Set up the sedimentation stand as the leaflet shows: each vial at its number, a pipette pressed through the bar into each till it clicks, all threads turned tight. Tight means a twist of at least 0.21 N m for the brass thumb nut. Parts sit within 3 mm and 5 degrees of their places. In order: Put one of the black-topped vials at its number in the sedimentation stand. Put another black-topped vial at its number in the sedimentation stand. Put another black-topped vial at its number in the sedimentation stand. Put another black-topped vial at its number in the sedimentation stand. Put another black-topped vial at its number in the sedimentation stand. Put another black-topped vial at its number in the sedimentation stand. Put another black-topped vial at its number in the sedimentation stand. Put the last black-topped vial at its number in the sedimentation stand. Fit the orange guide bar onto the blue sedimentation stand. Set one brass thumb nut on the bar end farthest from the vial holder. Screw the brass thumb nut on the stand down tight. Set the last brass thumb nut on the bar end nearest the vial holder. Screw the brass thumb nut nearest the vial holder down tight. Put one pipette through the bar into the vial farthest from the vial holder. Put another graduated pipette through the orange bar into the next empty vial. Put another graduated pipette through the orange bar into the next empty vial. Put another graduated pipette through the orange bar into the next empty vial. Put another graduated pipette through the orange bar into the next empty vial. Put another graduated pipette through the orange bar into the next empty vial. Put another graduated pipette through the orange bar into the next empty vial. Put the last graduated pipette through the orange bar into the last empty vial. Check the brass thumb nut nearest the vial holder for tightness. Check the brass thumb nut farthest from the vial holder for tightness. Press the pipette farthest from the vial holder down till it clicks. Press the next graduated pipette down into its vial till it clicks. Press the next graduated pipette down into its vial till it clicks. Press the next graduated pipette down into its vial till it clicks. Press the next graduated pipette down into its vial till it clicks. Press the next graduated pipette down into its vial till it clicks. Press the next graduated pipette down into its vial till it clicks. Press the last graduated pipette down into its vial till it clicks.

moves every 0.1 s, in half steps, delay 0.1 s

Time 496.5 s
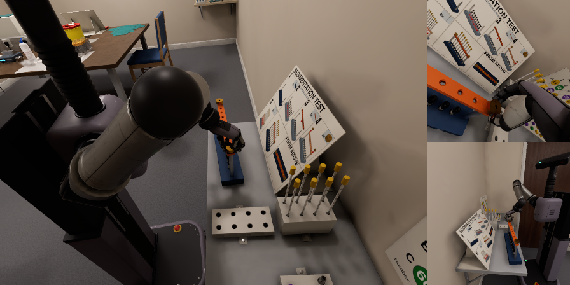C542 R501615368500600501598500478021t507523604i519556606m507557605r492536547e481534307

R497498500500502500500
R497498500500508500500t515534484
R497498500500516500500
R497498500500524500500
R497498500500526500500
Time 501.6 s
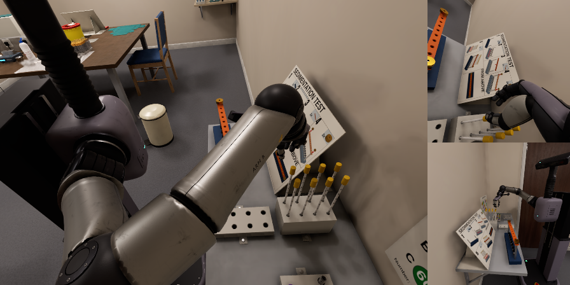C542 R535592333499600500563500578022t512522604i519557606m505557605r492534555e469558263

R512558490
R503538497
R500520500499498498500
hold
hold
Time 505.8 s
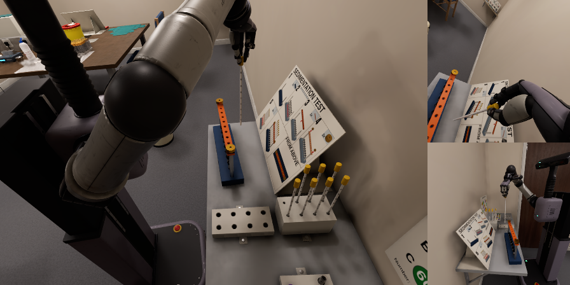C542 R511554393500600500549500587004t513530604i520546605m505547605r491536547e476530305

R434486650
R436502643e478498627
R439526632
R451546606
R468556570
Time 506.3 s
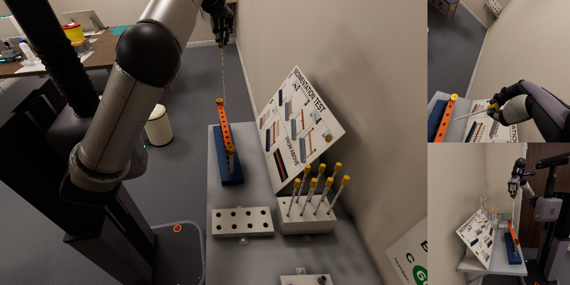C542 R498554423500600499549500587004t513530604i520546605m505547605r491536547e471528333

R482548537
R490532513
hold
hold
hold
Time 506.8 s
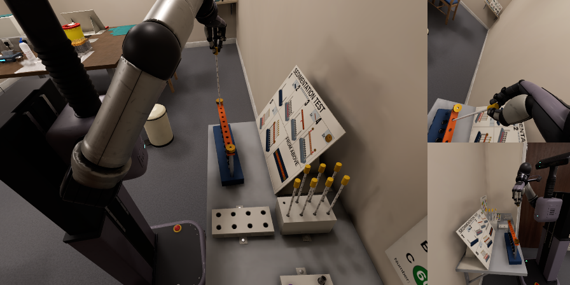C542 R495561429500600500549500587004t513530604i520546605m505547605r491536547e471528336

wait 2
R500498500
hold
R502500499502500499500
R502502499503500497500
R500504497t500511496
R500506497
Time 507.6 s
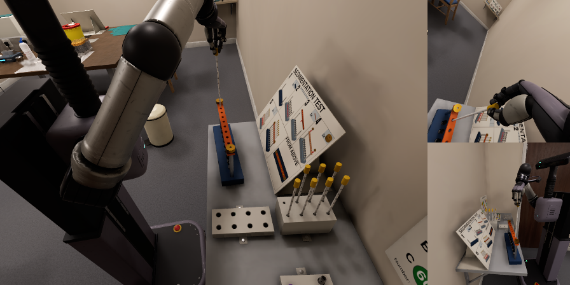C542 R495561429501600501549499587004t513530604i520546605m505547605r491536547e471528335

R499508498
R500508500
R500508500
R498510501
R498512501
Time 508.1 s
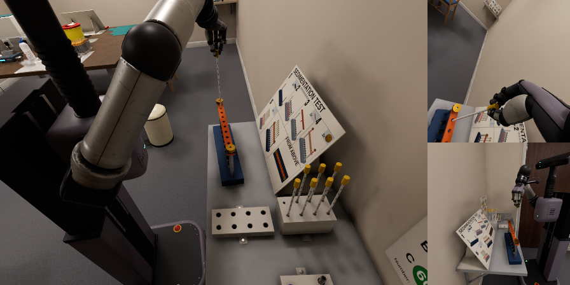C542 R495563429502600501549498587004t513530604i520546605m505547605r491536547e472528334

R498512501
hold
hold
hold
hold
hold
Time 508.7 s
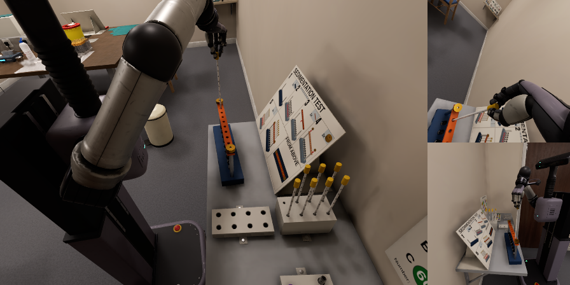C542 R495564429502600501549498587004t513530604i520546605m505547605r491536547e472528334

hold
R499500498
hold
hold
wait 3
R499518498
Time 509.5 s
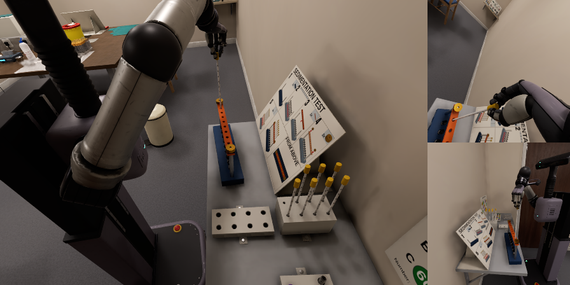C542 R495565429502600501549498587004t513530604i520546605m505547605r491536547e472528334

R499540498
R499572498
R498596501e517512496
R498612501
R498620501
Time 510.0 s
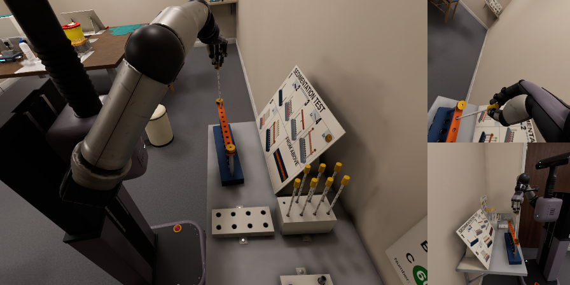C542 R495577429502600501549498587004t513530604i520546605m505547605r491536547e474530333

R497610500
R497594500
R499564498
R499540498
hold
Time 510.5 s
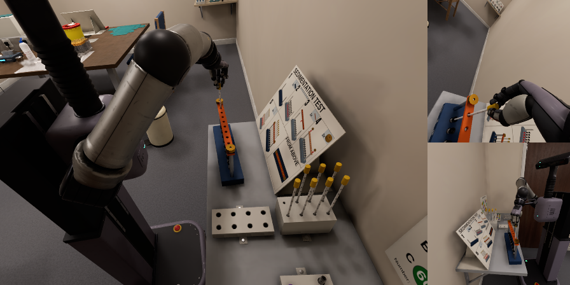C542 R495594429501600501549498587004t513530604i520546605m505547605r491536547e475531335

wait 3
Rt500505499i499497499m500497499
R500500500t500499500i500499500m500499500
R500498500t500498500i500502500m500502500
Rt500498500i500503500m500503500
Rt500497500i500504500m500504500
Rt500494500i500509500m500508500r500499502
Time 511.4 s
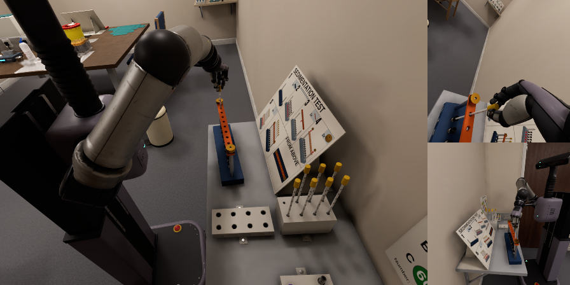C542 R495595429502600501549498587008t513527604i520548605m505549605r491536547e475531336

Rt500495500r500498505
Rt500497500r501498506
Ri500502500r501499505
R498496501r500500504
R499480498r500500503
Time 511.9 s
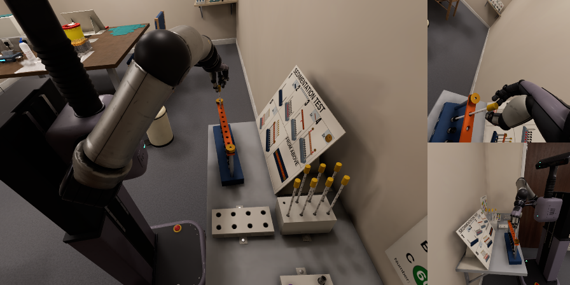C542 R495595429501600501549498587022t512522604i520557605m505557605r492534553e475531336

R502458493
R515438469e509496455
R531430439
R548440406501504502500
R560458380498506501500
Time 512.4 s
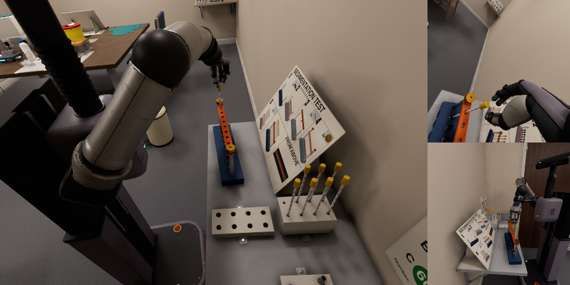C542 R498586424502600501549498587022t512522604i520557605m505557605r492534555e476530327

R567478366498510501500
R569492359497510503500e512512379
R570504358497510503500e510522380
R572508356497510503500e509530382
R573512358e503538384
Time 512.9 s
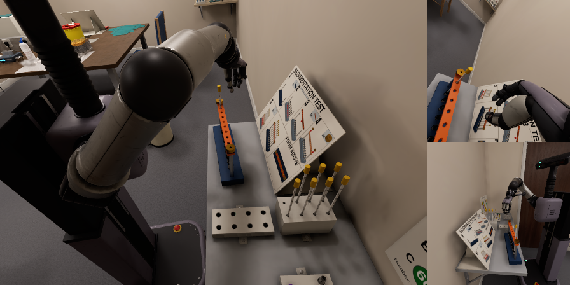C542 R511583399500600501554499584022t512522604i520557605m505557605r492534555e478532304

R571512359e498544388
R570510358e495550393
R570508358e490552400
R570508358e488554407
R571508359e486554417
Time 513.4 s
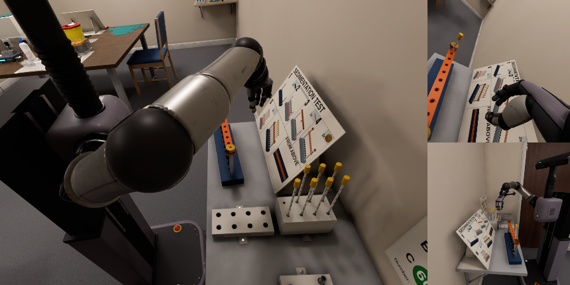C542 R524585372500600500556500583022t512522604i520557605m505557605r492534555e477541284

R571510359e484554427
R573516361e485554436
R571526362e487554445
R569538369
R558554389
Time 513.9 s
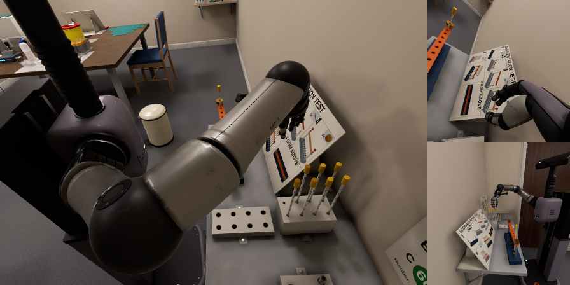C542 R539587345500600500556500583022t512522604i520557605m505557605r492534555e475552272

R544566417
R528566450
R513558475
R503540492
hold
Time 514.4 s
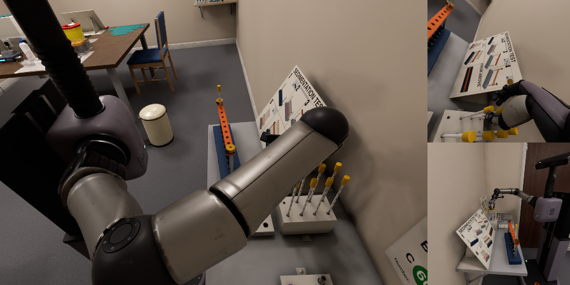C542 R546599331500600500556500583022t512522604i520557605m505557605r492534555e475558268

hold
hold
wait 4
R498496504
hold
hold
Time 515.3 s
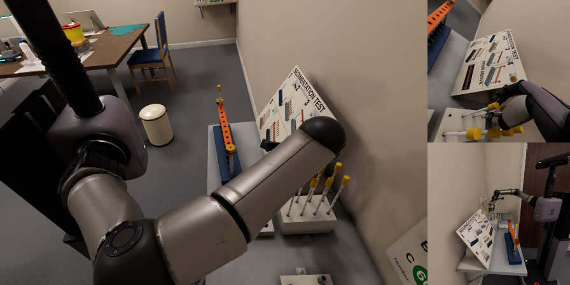C542 R546601331500600500556500583022t512522604i520557605m505557605r492534555e475558268

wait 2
R498500501
Rt500503500i500496500m500496500
R498502501t500504500i500495500m500495500
Rt500504500i500495500m500495500
Rt500504500i500495500m500495500
Rt500503500i500495500m500495500
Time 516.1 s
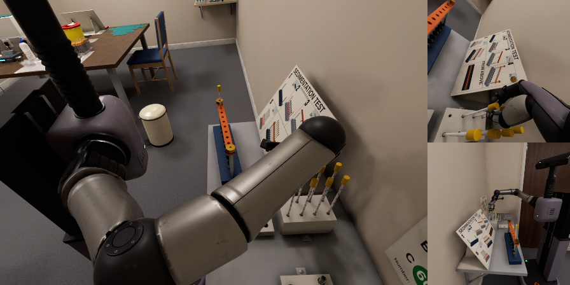C542 R546601331500600500556500583013t513526604i520552605m505552605r492534555e475558268

Rt500503500i500495500m500495500
R500498503t500504500i500495500m500495500
Rt500499500i500494500
Rt500502499i500498499m500499499
Rt501507498i499497498m500497498r500500499
